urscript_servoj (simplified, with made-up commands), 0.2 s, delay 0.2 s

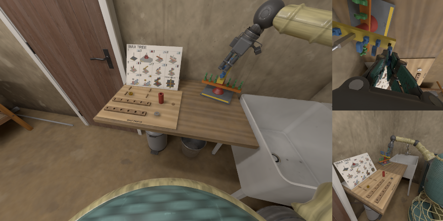R joints 140 63 58 103 -60 -79 -16, 707 -353 234, 21 28 -94, -79 61 0, 9. Torso joints 464. Base. Camera 133 -6 477, 72 -4 -69, -6 -100 0
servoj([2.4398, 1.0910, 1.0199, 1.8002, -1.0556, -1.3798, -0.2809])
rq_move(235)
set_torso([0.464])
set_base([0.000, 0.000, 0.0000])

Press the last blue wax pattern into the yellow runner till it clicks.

servoj([2.4389, 1.0934, 1.0181, 1.7953, -1.0555, -1.3844, -0.2981])
rq_move(255)
set_base([0.000, 0.000, -0.0002])
